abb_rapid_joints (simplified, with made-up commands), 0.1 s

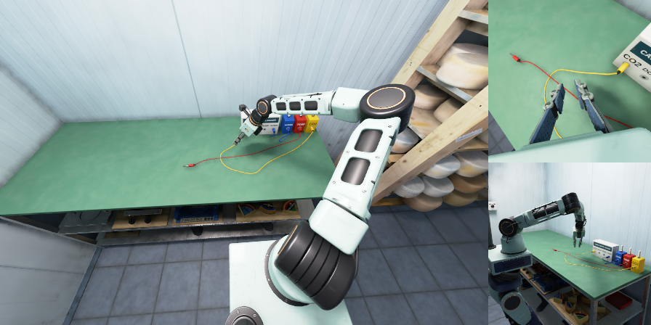R joints 44 67 68 100 -59 38 -17, 612 118 118, 26 42 -87, 84 -54 -1, 27. Torso joints 407. Base. Head -4 52. Camera -5 130 716, 61 -4 -79, -7 -100 0
MoveAbsJ [44.3,66.6,68.0,99.7,-58.7,37.6,-16.9], v10, fine, tool0;
g_MoveTo 26.7;
Set_torso [406.7];
Set_base [0.0,0.0,0.0];
Set_head [-4.0,52.0];

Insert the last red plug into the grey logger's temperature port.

MoveAbsJ [39.7,69.0,69.1,98.8,-59.5,39.4,-19.9], v400, fine, tool0;
Set_torso [407.5];
Set_base [0.1,0.0,0.0];
